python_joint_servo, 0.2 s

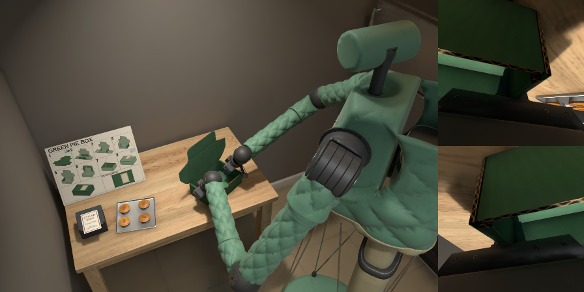R joints 42 40 -83 103 16 -70 86, 682 -149 23, 50 -8 -86, 16 99 0, 9. L joints 17 23 -46 99 9 -69 40, 716 68 26, 51 -8 -86, 15 99 0, 9. Torso joints 931. Base. Camera -87 1062 1466, 42 -62 -66, -85 -53 -3
right.servo_j([0.728, 0.693, -1.457, 1.803, 0.283, -1.229, 1.495])
right.gripper.move(0.009)
left.servo_j([0.303, 0.403, -0.803, 1.721, 0.158, -1.212, 0.693])
left.gripper.move(0.009)
torso.move(0.931)
base.move(0.000, 0.000, 0.000)

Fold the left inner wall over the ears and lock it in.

right.servo_j([0.721, 0.690, -1.461, 1.792, 0.254, -1.217, 1.506])
right.gripper.move(0.007)
left.servo_j([0.296, 0.399, -0.807, 1.687, 0.150, -1.176, 0.693])
left.gripper.move(0.006)
torso.move(0.929)
